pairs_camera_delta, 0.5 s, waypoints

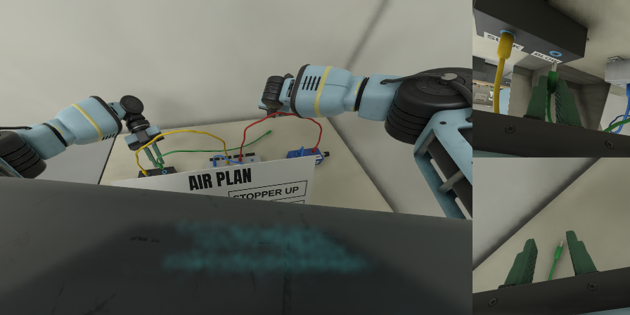R 162 -196 667, 22 -2 97, 93 30 -21, 40. L -280 18 567, 43 90 10, 85 -44 29, 12. Base. Head 6 55. Camera 572, 0 -57 -82

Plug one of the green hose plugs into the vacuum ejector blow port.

R: position x=+0 y=+1 z=+1 | L: position x=+0 y=+6 z=+1 rotation rx=-0.9 ry=+1.9 rz=-1.1 grip=-12 | base forward=+0 left=+0 turn_left=+0.0
